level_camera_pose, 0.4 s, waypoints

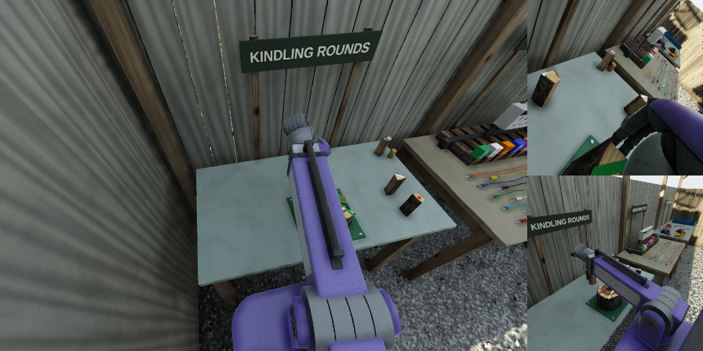R 204 611 596, 0 100 0, 94 0 33, 36, tips 16 17 122, 22 69 123, 5 66 123, -8 29 64, -17 31 56. Base. Head -12 50. Camera 874, 0 77 64, 100 0 0
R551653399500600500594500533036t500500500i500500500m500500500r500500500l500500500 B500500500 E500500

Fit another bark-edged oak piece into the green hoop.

R564653395500600500600500500021t502539486i499477494m500482492r500500499l501500502
